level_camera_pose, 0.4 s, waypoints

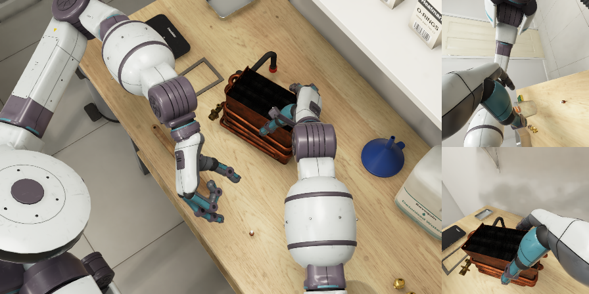R 109 1280 719, -47 82 33, 58 1 81, 119, tips 21 -14 152, 30 130 154, 6 130 155. L -32 1225 465, 71 65 -27, 35 0 93, 56, tips 22 -4 154, 22 -104 155, 8 -55 93. Camera 1464, -3 90 44, 100 3 0
R527820430453582533558501581119t500500500i500500500m500500500 L492806366571565473535500593056t500500500i500500500m500500500

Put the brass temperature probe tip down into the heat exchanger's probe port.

R526826431453582533558501581111t500503501m500493500 L494817366571565473535500594033t500484499i501518500
